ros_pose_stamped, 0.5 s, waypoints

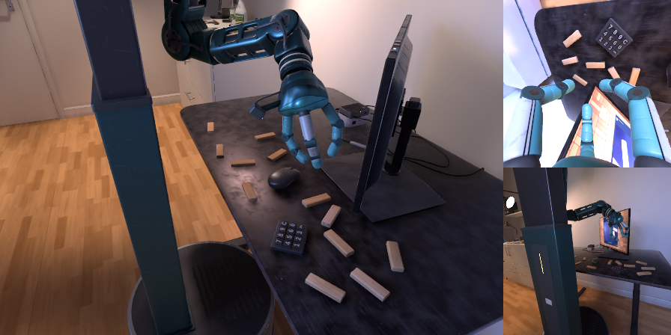R 210 -300 963, 19 -34 -92, 54 82 -20, 46, tips 0 -31 153, 27 16 153, -27 16 153. Base. Camera -106 -748 1282, 31 78 -55, 93 -37 0
pose: {position: {x: 0.2095, y: -0.2998, z: 0.9632}, orientation: {x: 0.263, y: 0.944, z: -0.142, w: 0.138}}
gripper: {position: 0.0461}
thumb: {thumb_x: 0.0000, thumb_y: -0.0314, thumb_z: 0.1526}
index: {index_x: 0.0271, index_y: 0.0156, index_z: 0.1528}
middle: {middle_x: -0.0271, middle_y: 0.0156, middle_z: 0.1528}
base: {forward: 0.0000, left: 0.0000, turn_left: 0.000}

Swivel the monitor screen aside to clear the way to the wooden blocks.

pose: {position: {x: 0.2460, y: -0.2941, z: 0.9784}, orientation: {x: 0.270, y: 0.938, z: -0.126, w: 0.178}}
gripper: {position: 0.0464}
thumb: {thumb_x: 0.0000, thumb_y: -0.0313, thumb_z: 0.1531}
index: {index_x: 0.0277, index_y: 0.0153, index_z: 0.1529}
middle: {middle_x: -0.0277, middle_y: 0.0153, middle_z: 0.1529}
